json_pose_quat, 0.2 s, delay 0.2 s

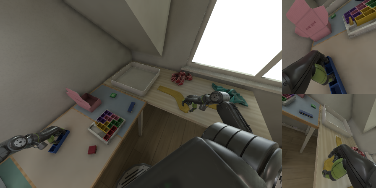R 282 -522 866, 0 -1 -100, 99 12 0, 29, tips 14 16 124, 15 77 125, 7 43 74, -10 40 66, -22 39 60. L 538 311 781, -1 1 -100, -81 59 1, 20, tips 15 -23 124, 15 -72 125, 6 -44 74, -10 -40 66, -21 -39 59. Base. Camera 92 -39 1423, 61 -34 -72, -48 -88 0
{"right": {"position": [0.282, -0.522, 0.866], "rotation": [0.004, 0.664, 0.747, -0.003], "gripper": 0.029, "thumb": [0.014, 0.016, 0.124], "index": [0.015, 0.077, 0.125], "middle": [0.007, 0.043, 0.074], "ring": [-0.010, 0.040, 0.066], "little": [-0.022, 0.039, 0.060]}, "left": {"position": [0.538, 0.311, 0.781], "rotation": [0.003, 0.451, -0.892, -0.006], "gripper": 0.020, "thumb": [0.015, -0.023, 0.124], "index": [0.015, -0.072, 0.125], "middle": [0.006, -0.044, 0.074], "ring": [-0.010, -0.040, 0.066], "little": [-0.021, -0.039, 0.059]}, "base": [0.000, 0.000, 0.000]}

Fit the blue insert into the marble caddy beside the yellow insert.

{"right": {"little": [-0.021, 0.039, 0.059]}, "left": {"position": [0.537, 0.312, 0.785], "gripper": 0.004, "thumb": [0.016, -0.035, 0.122], "index": [0.016, -0.061, 0.123], "middle": [0.006, -0.044, 0.069], "ring": [-0.010, -0.040, 0.061], "little": [-0.021, -0.039, 0.056]}}
